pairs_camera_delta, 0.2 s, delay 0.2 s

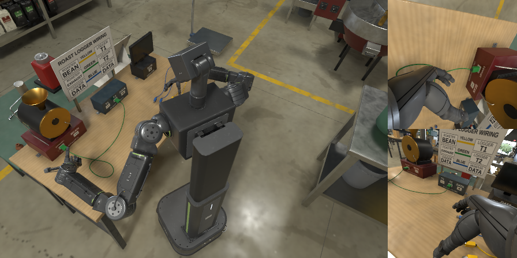R -130 -222 1529, -24 88 41, -91 -36 22, 81, tips 13 -10 103, 18 89 104, 3 90 105, -11 90 102, -24 88 86. L -607 121 1234, -28 -77 58, 5 -61 -79, 64, tips 13 -1 104, 20 -77 105, 5 -78 105, -8 -34 55, -18 -33 50. Base. Camera 2096, 5 -62 -79

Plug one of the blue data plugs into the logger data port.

R: position x=-1 y=-3 z=+6 rotation rx=-0.4 ry=+0.0 rz=-0.1 thumb thumb_x=+0 thumb_y=+0 thumb_z=+0 index index_x=+0 index_y=+0 index_z=+0 middle middle_x=+0 middle_y=+0 middle_z=+0 ring ring_x=+0 ring_y=+0 ring_z=+0 little little_x=+0 little_y=+0 little_z=+0 | L: position x=-1 y=-4 z=+4 rotation rx=-0.3 ry=+0.0 rz=+0.0 grip=+1 thumb thumb_x=+0 thumb_y=+0 thumb_z=+0 index index_x=+0 index_y=+0 index_z=+0 middle middle_x=+0 middle_y=+0 middle_z=+0 ring ring_x=+0 ring_y=+0 ring_z=-1 little little_x=+0 little_y=+0 little_z=-1 | base forward=+90 left=-49 turn_left=+6.9
